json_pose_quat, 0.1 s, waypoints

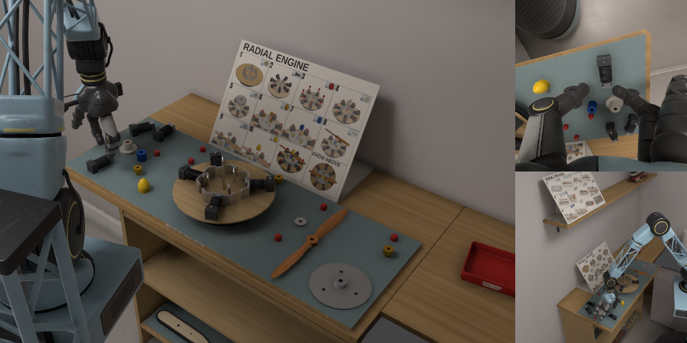R 600 208 983, 0 -1 -100, 60 80 -1, 39, tips 0 -32 176, 30 118 163, 0 30 178, -30 125 157. Base. Camera -525 -553 1844, 77 24 -59, 31 -95 1
{"arm": {"position": [0.600, 0.208, 0.983], "rotation": [0.000, 0.314, 0.949, -0.007], "gripper": 0.039, "thumb": [0.000, -0.032, 0.176], "index": [0.030, 0.118, 0.163], "middle": [0.000, 0.030, 0.178], "ring": [-0.030, 0.125, 0.157]}, "base": [0.000, 0.000, 0.000]}

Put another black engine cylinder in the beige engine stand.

{"arm": {"position": [0.600, 0.223, 0.978], "rotation": [0.001, 0.273, 0.962, -0.001], "index": [0.030, 0.122, 0.159], "ring": [-0.030, 0.124, 0.157]}, "base": [0.001, 0.000, 0.000]}
